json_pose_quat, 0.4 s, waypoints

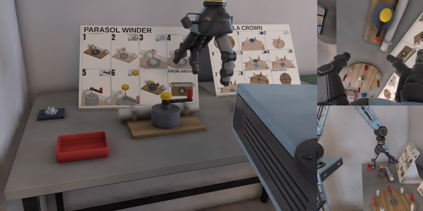R 537 208 949, 0 0 -100, 87 49 0, 106, tips 0 -70 176, 30 124 157, 0 59 178, -30 124 157. Camera -230 354 1139, 93 -1 -36, 0 -100 2
{"arm": {"position": [0.537, 0.208, 0.949], "rotation": [0.002, -0.505, -0.863, 0.001], "gripper": 0.106, "thumb": [0.000, -0.070, 0.176], "index": [0.030, 0.124, 0.157], "middle": [0.000, 0.059, 0.178], "ring": [-0.030, 0.124, 0.157]}}

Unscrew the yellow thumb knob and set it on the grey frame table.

{"arm": {"position": [0.531, 0.235, 0.947], "rotation": [0.002, -0.744, -0.668, -0.004], "gripper": 0.081, "thumb": [0.000, -0.056, 0.176], "middle": [0.000, 0.048, 0.178]}}
